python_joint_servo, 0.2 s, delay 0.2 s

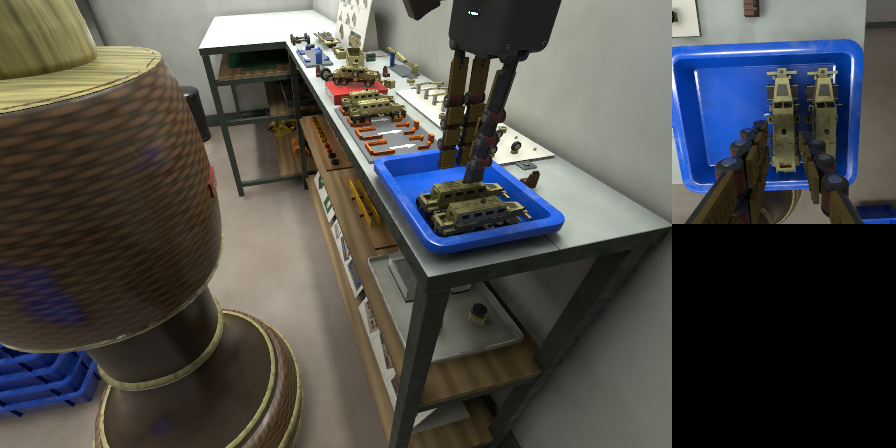R joints 21 19 34 96 0 31 -21, 531 -186 861, 1 0 -100, 0 -100 0, 29. Torso joints 223. Base. Camera 303 -500 1052, 16 77 -62, 97 -23 -4
arm.servo_j([0.359, 0.326, 0.588, 1.670, 0.007, 0.546, -0.362])
arm.gripper.move(0.029)
torso.move(0.223)
base.move(0.000, 0.000, 0.000)

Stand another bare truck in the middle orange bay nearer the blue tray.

arm.servo_j([0.360, 0.352, 0.601, 1.659, 0.007, 0.518, -0.363])
